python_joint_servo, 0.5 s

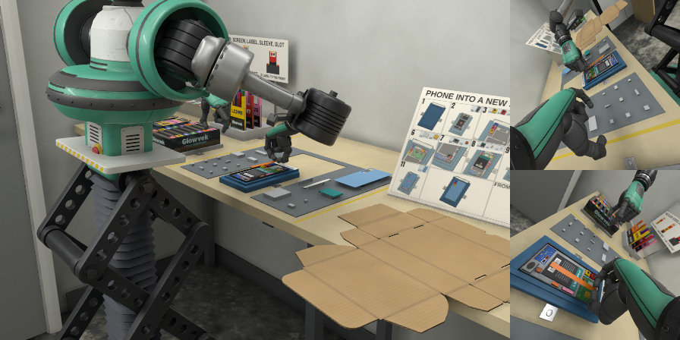R joints 60 38 -76 96 87 -50 -42, 447 -9 44, 6 7 -100, 5 100 7, 0, tips 18 36 107, 19 56 108, 6 45 64, -10 42 57, -22 41 52. L joints 97 75 -112 108 119 -49 -65, 410 247 97, 1 0 -100, -18 98 0, 40, tips 15 -10 115, 15 -85 116, 7 -44 74, -9 -40 65, -21 -39 59. Torso joints 305. Base. Camera -534 -1125 522, 59 74 -32, 78 -63 -1
right.servo_j([1.041, 0.668, -1.322, 1.670, 1.514, -0.868, -0.739])
right.gripper.move(0.000)
right.move_thumb(0.018, 0.036, 0.107)
right.move_index(0.019, 0.056, 0.108)
right.move_middle(0.006, 0.045, 0.064)
right.move_ring(-0.010, 0.042, 0.057)
right.move_little(-0.022, 0.041, 0.052)
left.servo_j([1.689, 1.315, -1.963, 1.881, 2.084, -0.859, -1.130])
left.gripper.move(0.040)
left.move_thumb(0.015, -0.010, 0.115)
left.move_index(0.015, -0.085, 0.116)
left.move_middle(0.007, -0.044, 0.074)
left.move_ring(-0.009, -0.040, 0.065)
left.move_little(-0.021, -0.039, 0.059)
torso.move(0.305)
base.move(0.000, 0.000, 0.000)

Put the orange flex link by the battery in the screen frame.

right.servo_j([1.025, 0.647, -1.364, 1.713, 1.440, -0.801, -0.665])
right.move_thumb(0.019, 0.041, 0.104)
right.move_index(0.020, 0.052, 0.106)
right.move_ring(-0.011, 0.042, 0.057)
right.move_little(-0.021, 0.041, 0.052)
left.move_thumb(0.015, -0.009, 0.115)
